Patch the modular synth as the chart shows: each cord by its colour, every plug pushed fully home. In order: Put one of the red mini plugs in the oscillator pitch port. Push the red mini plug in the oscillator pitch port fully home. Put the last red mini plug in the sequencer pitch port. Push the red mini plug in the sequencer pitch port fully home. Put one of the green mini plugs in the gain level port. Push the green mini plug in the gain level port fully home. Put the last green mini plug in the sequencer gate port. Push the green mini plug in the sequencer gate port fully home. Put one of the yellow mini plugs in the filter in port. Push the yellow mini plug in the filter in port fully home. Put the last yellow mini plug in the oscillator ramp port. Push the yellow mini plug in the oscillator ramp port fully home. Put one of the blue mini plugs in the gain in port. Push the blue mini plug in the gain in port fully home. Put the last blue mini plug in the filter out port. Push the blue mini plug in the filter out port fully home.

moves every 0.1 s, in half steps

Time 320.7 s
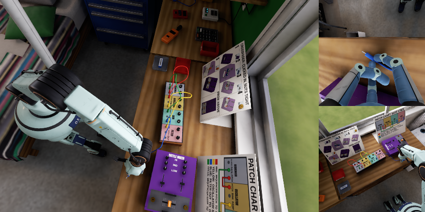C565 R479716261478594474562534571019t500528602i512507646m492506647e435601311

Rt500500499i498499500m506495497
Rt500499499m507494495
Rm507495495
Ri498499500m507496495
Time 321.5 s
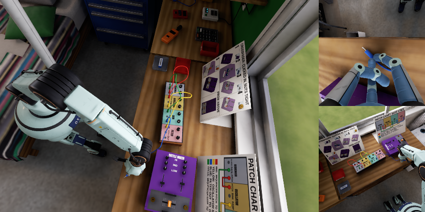C565 R479715261478594474562534571012t500527599i512506647m501500641e435601311

R500500500t500500501m493504504
Rm492504504
Rm492505504
Rt500500498m494505504
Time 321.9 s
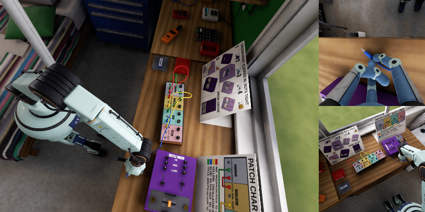C565 R479715261478594474562534571013t500527600i511506647m496502643e435600311

Rt500499499m496504504
Rt500499499m499503503
Rt500500498i493497497m501503501
Rt500500499m501503502
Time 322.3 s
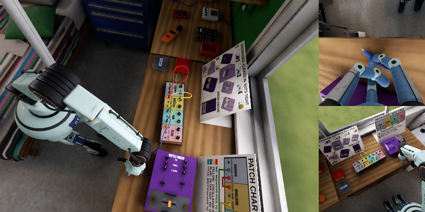C565 R479715261478594474562534571011t500527598i509505646m497502643e435600311

Rm500504502
Rt500500501m500503502
Rt500501501m499504502
Rt500501502m498505503
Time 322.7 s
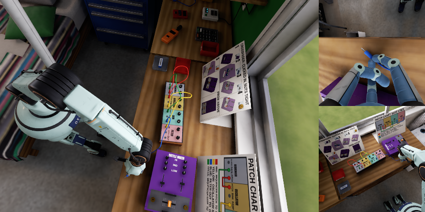C565 R479715261478594474562534571011t500527599i509505646m497501644e435600311

Rt500500501m497506503
Rt500499498m496507503
Rt500499499m495507503
Rt500499498m495507503
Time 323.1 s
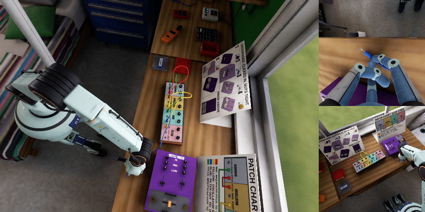C565 R479715261478594474562534571011t500527598i508505646m496502644e435600311

Rt500500499
Rm498505503
Rt500500501
Rt500500501i504502500m498504500
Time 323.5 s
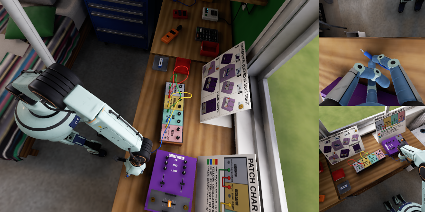C565 R479715261478594474562534571011t500527598i508505646m495503644e435600311

Rt500501502
Rt500501502
Rt500501502i504503500m497503500
Ri504502501m496502500
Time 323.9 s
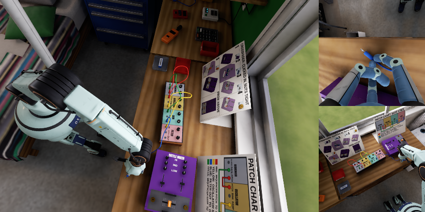C565 R479715261478594474562534571017t500528600i512507646m494505642e435600311

Rt500499498m495501500
Rt500499499m493500502
Rt500499499m490501504
Rt500500499m491502504
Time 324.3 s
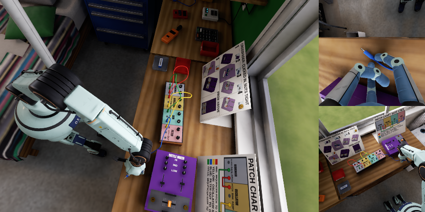C565 R479715261478594474562534571023t500527599i514508647m486505644e435600311

Ri501501500m495504503
Rm500503501
Rt500500501i502502499
Ri501501500
R498500499500502500500t500501502
